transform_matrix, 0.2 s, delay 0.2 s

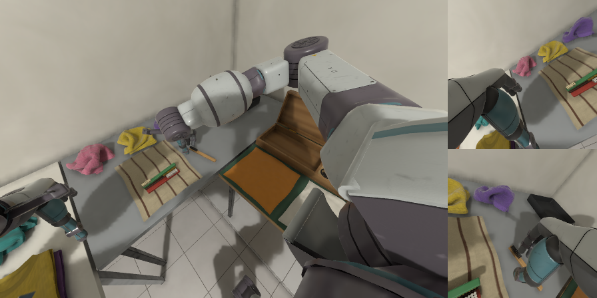R 637 -272 899, 0 1 -100, 64 -77 -1, 34, tips 22 31 153, 30 85 154, 5 85 154. L 561 128 1006, 1 0 -100, -100 0 -1, 119, tips 22 14 152, 30 -130 154, 6 -130 154. Base. Head -45 48. Camera 186 -55 1408, 47 -47 -74, -71 -71 0
right matrix: 0.767 0.642 0.003 0.637 0.642 -0.767 0.009 -0.272 0.009 -0.005 -1.000 0.899; gripper: 0.034; thumb: 0.022 0.031 0.153; index: 0.030 0.085 0.154; middle: 0.005 0.085 0.154
left matrix: -0.004 -1.000 0.006 0.561 -1.000 0.004 -0.003 0.128 0.003 -0.006 -1.000 1.006; gripper: 0.119; thumb: 0.022 0.014 0.152; index: 0.030 -0.130 0.154; middle: 0.006 -0.130 0.154
base: 0.000 0.000 0.000
head: -0.784 0.839

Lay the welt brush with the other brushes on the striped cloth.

right matrix: 0.906 0.423 0.002 0.635 0.423 -0.906 0.007 -0.304 0.005 -0.006 -1.000 0.884
left matrix: -0.004 -1.000 0.006 0.561 -1.000 0.004 -0.002 0.128 0.002 -0.006 -1.000 1.006
